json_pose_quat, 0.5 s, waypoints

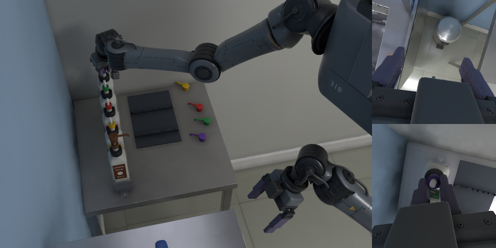R 385 -811 1010, 0 -39 -92, -100 0 0, 22. L 350 -3 1124, 47 -15 -87, -30 -96 0, 94. Base. Camera 864 371 2243, -36 -51 -78, -81 58 0
{"right": {"position": [0.385, -0.811, 1.010], "rotation": [0.142, 0.693, -0.693, 0.141], "gripper": 0.022}, "left": {"position": [0.350, -0.003, 1.124], "rotation": [0.038, 0.956, -0.145, 0.254], "gripper": 0.094}, "base": [0.000, 0.000, 0.000]}

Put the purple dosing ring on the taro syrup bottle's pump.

{"right": {"position": [0.384, -0.813, 1.006], "rotation": [0.142, 0.693, -0.692, 0.140], "gripper": 0.038}, "left": {"position": [0.350, -0.003, 1.125], "rotation": [0.037, 0.956, -0.144, 0.251]}}
